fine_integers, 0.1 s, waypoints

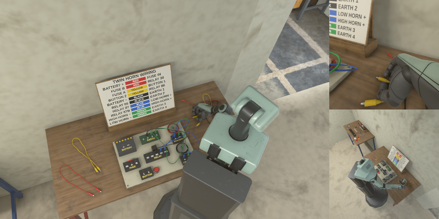R 489 295 -3, -38 28 -88, 60 80 0, 8, tips 23 37 128, 24 76 130, 7 53 89, -13 48 79. Base. Camera -502 11 1574, 49 26 -83, 51 -86 3
48886,29493,-254,-8460,-25331,-2106,829,2270,3699,12787,2384,7623,13022,738,5252,8947,-1343,4827,7944,0,0,0

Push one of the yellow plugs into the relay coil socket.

48808,29515,-589,-8584,-25297,-2197,209,2169,4098,12886,2384,7122,13122,825,5281,8887,-1343,4827,7933,78,0,-7
